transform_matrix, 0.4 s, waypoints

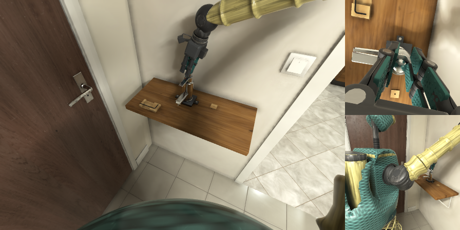R 792 -123 188, 17 22 -96, 78 -62 0, 21. Base. Head -4 47. Camera 130 -6 586, 68 -5 -73, -7 -100 0
matrix: 0.596 0.784 0.173 0.792 0.752 -0.621 0.223 -0.123 0.282 -0.002 -0.959 0.188; gripper: 0.021
base: 0.000 0.000 0.000
head: -0.071 0.819

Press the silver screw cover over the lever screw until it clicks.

matrix: 0.596 0.784 0.173 0.792 0.751 -0.620 0.226 -0.123 0.285 -0.005 -0.959 0.172; gripper: 0.000
head: -0.072 0.818
